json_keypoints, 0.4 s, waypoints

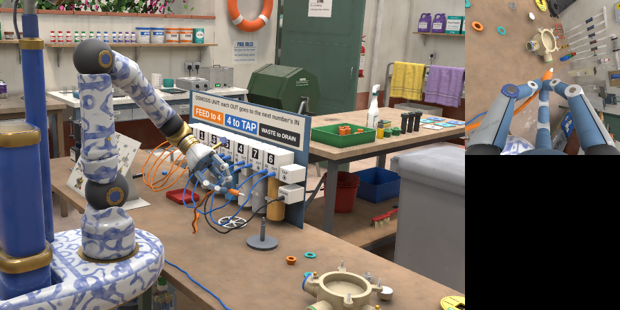R 354 -128 288, 24 -78 -58, -75 -53 40, 1, tips 0 -8 147, 6 4 145, -8 8 148. Base. Camera -477 -1169 741, 61 75 -26, 78 -62 4
{"arm": {"points": [325.4, -35.4, 358.5, 362.3, -122.8, 284.1, 346.2, -134.2, 292.7], "thumb": [0.0, -8.2, 146.6], "index": [6.0, 3.7, 145.3], "middle": [-7.9, 7.6, 147.7]}, "base": [0.0, 0.0, 0.000]}

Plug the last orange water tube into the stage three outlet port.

{"arm": {"points": [318.9, -110.8, 441.4, 356.1, -199.3, 368.9, 341.2, -209.9, 376.8], "thumb": [0.0, -0.2, 142.6], "index": [-2.2, -1.4, 140.2], "middle": [4.3, -2.6, 139.6]}, "base": [0.2, 0.0, 0.000]}
